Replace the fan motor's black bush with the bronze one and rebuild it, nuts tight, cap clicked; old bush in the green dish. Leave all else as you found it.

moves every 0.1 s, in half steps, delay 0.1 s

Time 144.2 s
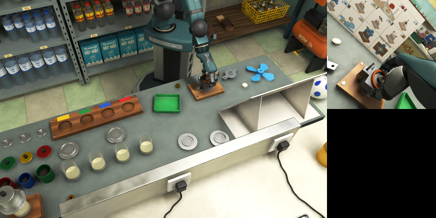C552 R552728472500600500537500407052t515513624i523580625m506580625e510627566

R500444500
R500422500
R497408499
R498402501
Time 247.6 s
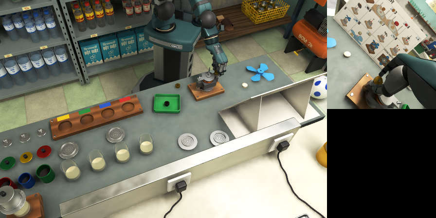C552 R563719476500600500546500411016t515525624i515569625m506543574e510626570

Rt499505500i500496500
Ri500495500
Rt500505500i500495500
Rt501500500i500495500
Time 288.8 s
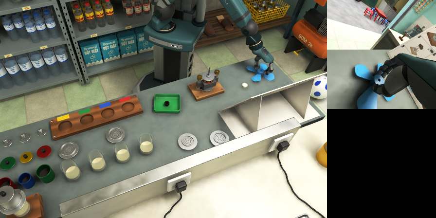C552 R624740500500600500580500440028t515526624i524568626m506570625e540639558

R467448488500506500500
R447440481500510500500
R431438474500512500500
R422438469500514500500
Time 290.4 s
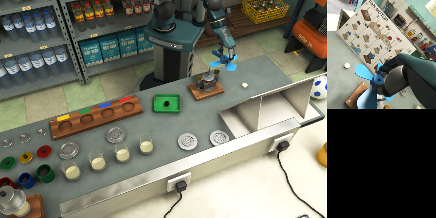C552 R565699478501600500547500412028t515526624i524568626m506570625e507625577

R440518475500514500500
R465520484
R484514493
hold
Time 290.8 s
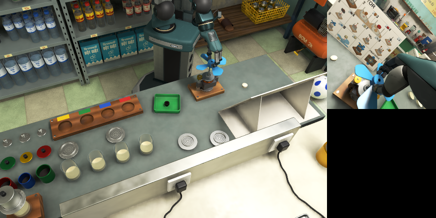C552 R553700473500600500538500407028t515526624i524568626m506570625e506625577

R497502499500500500500
R497500499
hold
hold
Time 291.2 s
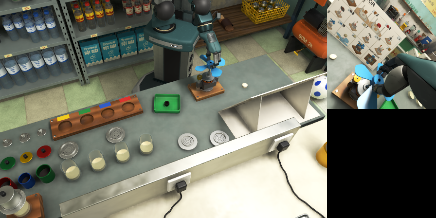C552 R552701472500600500538500407028t515526624i524568626m506570625e506625577

hold
R499502503
R499508503497500499500
R501512502
R500518500
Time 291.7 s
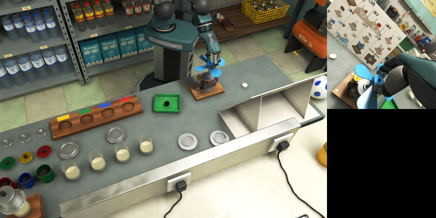C552 R552702473500600499538499407028t515526624i524568626m506570625e506625577

R500530500
R500538500
R500534500
R500524500
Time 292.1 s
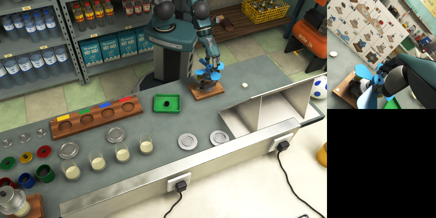C552 R552708473500600499538499407028t515526624i524568626m506570625e506625575

R498514501
hold
R500500500
hold
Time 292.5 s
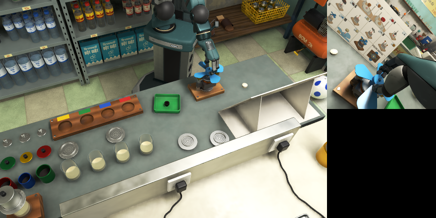C552 R552711473500600499538499407028t515526624i524568626m506570625e507625574

Rt501505499i500496499
Rt500502500i500499500m500499500
Rt500499500i500501500m500501500
Rt500497500i500504500m500504500
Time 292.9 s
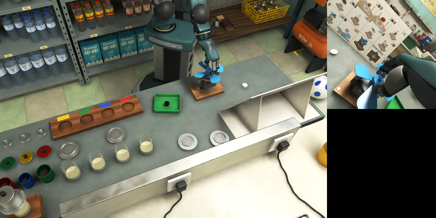C552 R552711473501600499538499407028t515526624i524568625m507570625e507625574

hold
Rm500502500
R500496500t500495500i500505500m500503500
R500482500t500495500
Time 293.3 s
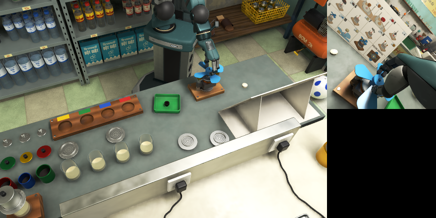C552 R552712473501600499538499407034t515523624i524572626m507573625e507625574

R505468502t500498500i500501500m500499500
R536464504500492500500i500498500m500498500
R572470507500484500500
R595492510500480500500
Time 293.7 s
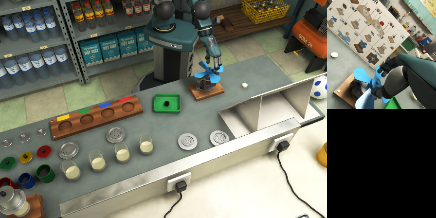C552 R555706473501600499540498408039t515520624i524574626m507574625e507625575

R602512512502480499500
R603526514502480499500
R603536514500480500500
R601548515499482498500
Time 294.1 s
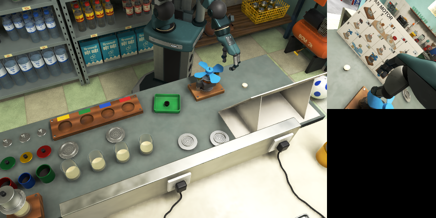C552 R575707475500600500553500415038t515520624i524573626m507573625e513627569

R594558513499484498500
R581572512500486500500
R567580511500490500500
R545580510499494498500
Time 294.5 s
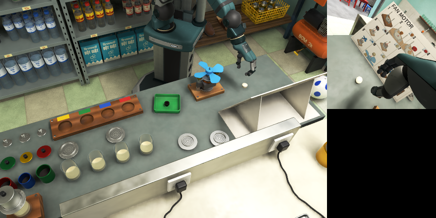C552 R594719477500600500563500422038t515520624i524573626m507573625e523631560

R526570505499496498500
R510544502
R503520503
hold
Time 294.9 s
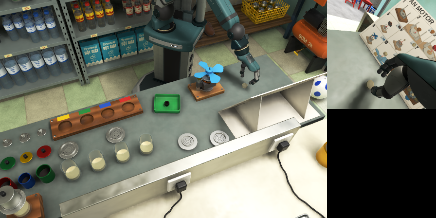C552 R601733478500600500566500424038t515520624i524573626m507573625e530635555

hold
hold
R500522500
R500544500
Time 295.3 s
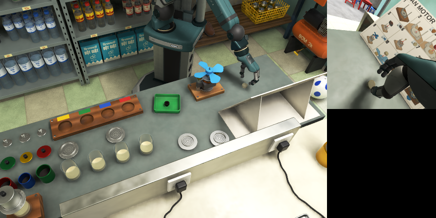C552 R601734478500600500565500424038t515520624i524573626m507573625e530635555

R500548500
R498534501
R498518501
hold
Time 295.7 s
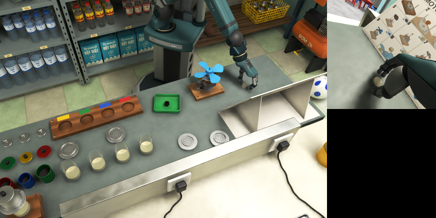C552 R601742478500600500565500424038t515520624i524573626m507573625e532638552

hold
Rt500504500i500494500m500496500
R500500500
Rt500504500i500494500m500496500
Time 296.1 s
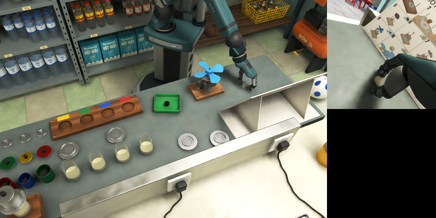C552 R601743478500600500565500424034t515522624i524570626m507571625e533638551

Rt500504500i500494500m500496500
Rt500504500i500494500m500496500
Rt500504500i500494500m500496500
Rt500504500i500494500m500496500
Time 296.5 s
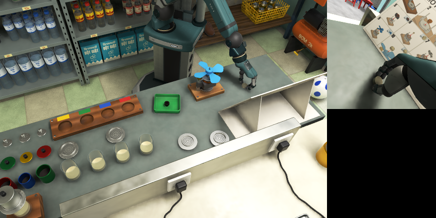C552 R601743478500600500565500424023t515526624i524563626m506566625e533638551

Rt500499500i500499499m500496500
Rt500501500i499498499m500501500
Rt501512497i498494498m500497498
Rt502524493i498489497m499492497
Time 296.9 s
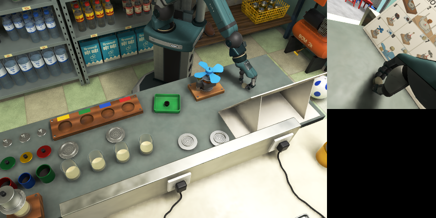C552 R601743478500600500565499424021t515526625i524561625m507564625e533638551

Rt503529489i498485495m499487495
Rt503527490
Ri497485494m500486494
Rt503526490
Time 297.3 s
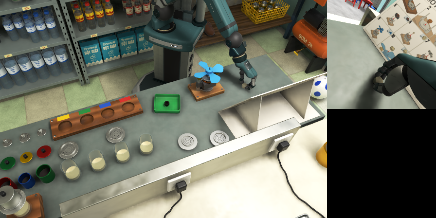C552 R601743478500600500565500424016t515530624i525559625m506564625e533638551

Rt502520494i497489496m500489496
Rt502519494m499490496
hold
R500492500
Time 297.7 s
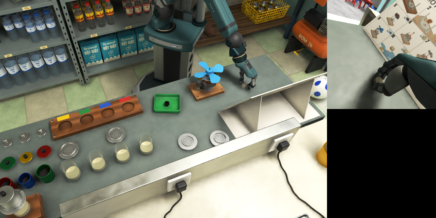C552 R601743478500600500565500424017t515529624i525559625m507564625e533638551

R498482501501500502500
R496460500
R488438498500502500500
R475420497500504500500
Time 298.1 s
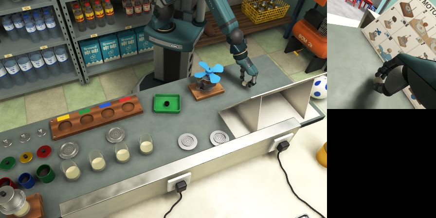C552 R600737478500600500565500424017t515529624i525559625m506564625e531637553

R461414494500508500500
R448416494502510499500t503521493m500489495
R436422492501512502500t503523492i497488496m499488495
R424430490501512502500t504526490i497486495m499487494
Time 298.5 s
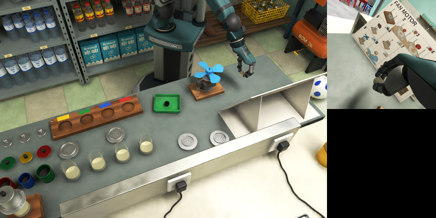C552 R591719477500600500561500420017t515529624i524559625m507564625e523631560

R417438489501514502500t504527490m499486494
R413444488500516500500
R409452488500518500500
R403460486501518502500
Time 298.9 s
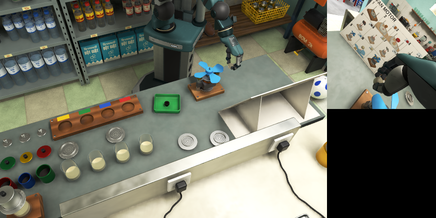C552 R574706475501600500551500414016t515530624i525559626m506563625e513627569

R403470486501518502500
R415492488501518502500
R433510489500514500500
R459516491
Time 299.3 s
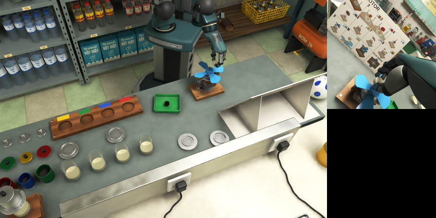C552 R556702473500600500540500408016t515530624i525559626m506563625e507625575

R483510496501502502500t503524491i497487495m500488495
Rt503519494i497490497m500491497
Ri497490496m500491496
R497500499m500490496
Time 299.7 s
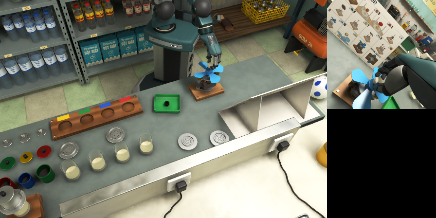C552 R553704472500600501538501408017t515530624i524559626m506564625e506625575

Rt502519494
hold
R500504500497502499500t502521493i498489496
R500510500497504497500
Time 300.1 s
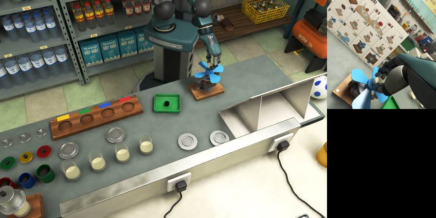C552 R553704472500600500538500407017t515529624i524559625m507563625e506625575

R498512501
R500512500t502522493i498488496m499489496
R500514500500500500500t502523492m499489495
R500514500
